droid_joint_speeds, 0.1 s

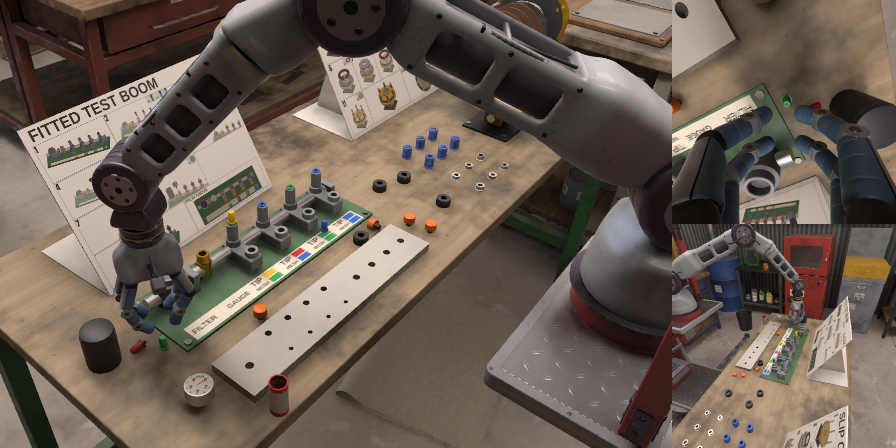R joints -31 59 79 0 42 -34, 796 343 859, -1 0 -100, 42 91 -1, 22, tips 18 -19 147, 18 19 146, -18 19 147, -18 -19 146. Torso joints 504. Base. Camera 162 734 1576, 48 -63 -61, -78 -63 3

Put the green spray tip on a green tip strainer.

[0.00, 0.02, -0.02, 0.00, 0.01, 0.00, 0.83, 0.000, 0.000, 0.000, 0.000, 0.000, 0.000, 0.000, 0.000, 0.000, 0.000, 0.000, 0.000, 0.000, 0.000, 0.000, 0.00]
